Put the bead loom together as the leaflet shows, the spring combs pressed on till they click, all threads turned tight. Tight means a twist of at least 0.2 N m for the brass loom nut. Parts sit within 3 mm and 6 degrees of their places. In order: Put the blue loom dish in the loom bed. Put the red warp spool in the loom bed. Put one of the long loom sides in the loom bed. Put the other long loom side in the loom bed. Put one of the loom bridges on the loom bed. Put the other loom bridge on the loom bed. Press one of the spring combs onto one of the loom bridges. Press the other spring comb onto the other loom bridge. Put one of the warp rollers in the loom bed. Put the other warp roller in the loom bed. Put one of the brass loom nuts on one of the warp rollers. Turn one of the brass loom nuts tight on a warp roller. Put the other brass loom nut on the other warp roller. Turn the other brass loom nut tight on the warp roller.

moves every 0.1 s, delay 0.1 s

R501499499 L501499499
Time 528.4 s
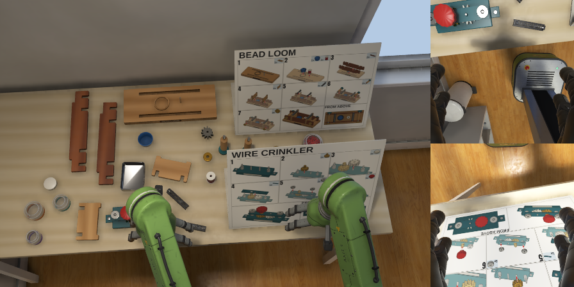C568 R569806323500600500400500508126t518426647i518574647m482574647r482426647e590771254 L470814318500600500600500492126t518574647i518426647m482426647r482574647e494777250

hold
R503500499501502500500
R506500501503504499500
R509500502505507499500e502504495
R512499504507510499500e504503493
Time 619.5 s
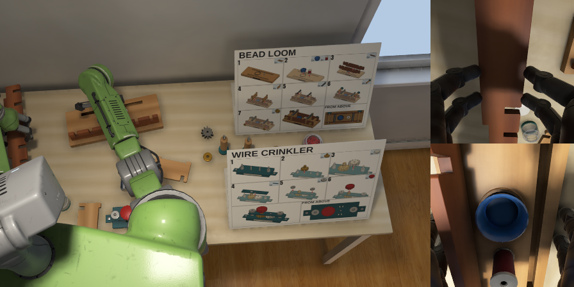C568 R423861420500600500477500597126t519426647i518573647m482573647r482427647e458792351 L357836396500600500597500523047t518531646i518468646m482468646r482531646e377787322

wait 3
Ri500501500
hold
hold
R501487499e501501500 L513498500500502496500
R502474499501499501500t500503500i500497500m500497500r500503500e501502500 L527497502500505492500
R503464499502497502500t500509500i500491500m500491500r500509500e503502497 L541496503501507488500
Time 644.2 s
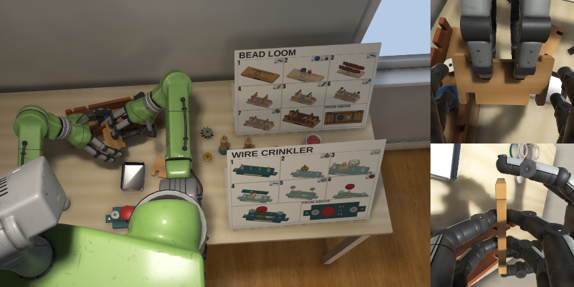C568 R433831397428564475439423480003t519490646i518509646m482509646r482490645e482793335 L427833395561577519531499405126t518572647i518429647m482429648r482571647e386803308

Li500499499m500499499
hold
Lr500501500
Li500499500
hold
L497495498
L491488496
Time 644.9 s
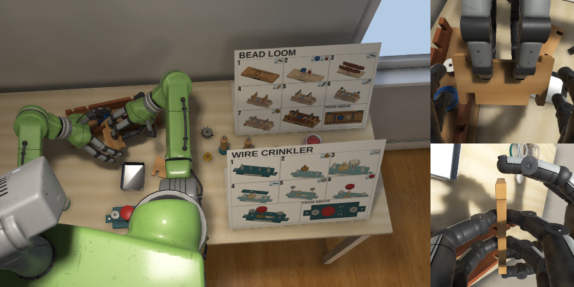C568 R433831397428564475439423480003t519490646i518509646m482509646r482490645e482793335 L427833395561577519531499405126t518571646i518428647m482428647r482572647e386803308

L487483494
L485481494
R501498504502500495500 L484484496
R503495514504501487500 L483490499
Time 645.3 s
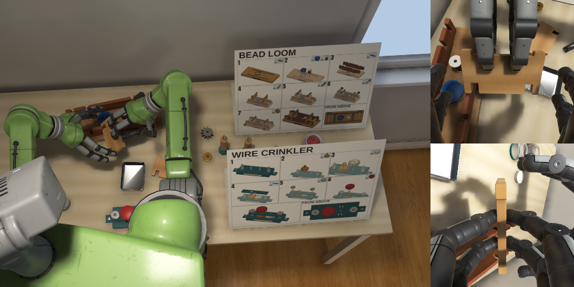C568 R433831397428565475439424480003t519490646i518509646m482509646r482490645e482793336 L422826393561576520531500405126t518571646i518428647m482428647r482572647e385801307

R505492524507502478500 L478499504
R506491531509503472500 L470509511
R506490535510504468500 L467515514t500494500i500506500m500506500r500495500
R506489536510504467500 L470514513t500488500i500511500m500511500r500490500e492503513
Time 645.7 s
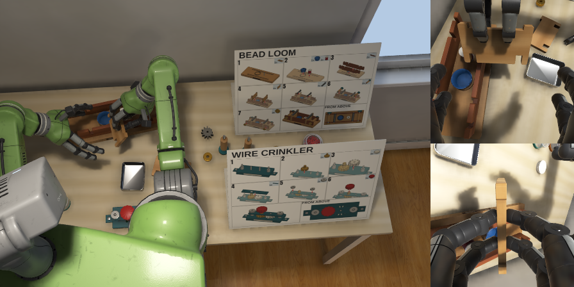C568 R436829408452586484417449476003t519490645i518509646m482509646r482490645e476787344 L412827396562576519531499405126t518571646i518428647m482429647r482572647e383800311

R506492534511504467500 L479510508t500489500i500511500m500512500r500490499
R506499532511503469500 Lt500492500i500511500m500511500r500490499
R505508524508502477500 Lt500495500i500511500m500511500r500490500
R503518512505501487500 Lt500496500i500511500m500511500r500488500
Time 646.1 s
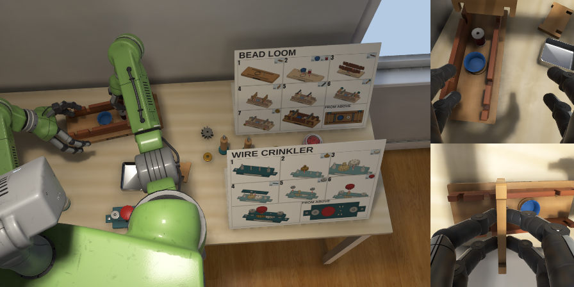C568 R439828422493600497403493476003t519490645i518509646m482509646r482490645e466782353 L404831399562576519531499405099t518558647i518443647m482443647r482558647e381801313

R502519502 L501499499t500495500i500511500m500511500r500488500
Lt500493500i500511500m500512500r500489500
Lt500492500i500511500m500512500r500488500
R501500499 Lt500492500i500512500m500512500r500488500
